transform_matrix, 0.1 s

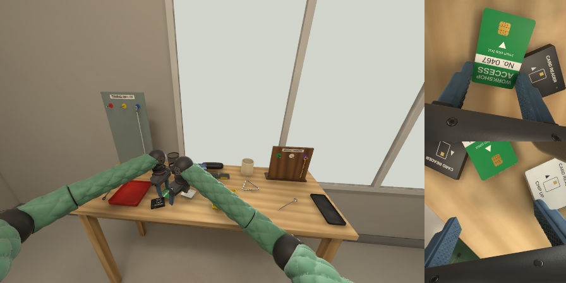R 755 244 63, 13 22 -97, 87 -49 0, 92. L 814 350 36, -1 -5 -100, -97 26 0, 54. Camera 157 15 649, 91 9 -41, 10 -99 0
right matrix: 0.474 0.871 0.128 0.755 0.842 -0.491 0.224 0.244 0.258 0.002 -0.966 0.063; gripper: 0.092
left matrix: -0.260 -0.966 -0.014 0.814 -0.964 0.260 -0.048 0.350 0.050 0.001 -0.999 0.036; gripper: 0.054

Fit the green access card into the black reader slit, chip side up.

right matrix: 0.605 0.776 0.179 0.749 0.745 -0.631 0.215 0.273 0.280 0.003 -0.960 0.063
left matrix: -0.477 -0.878 -0.021 0.827 -0.878 0.478 -0.041 0.365 0.046 -0.001 -0.999 0.036; gripper: 0.051
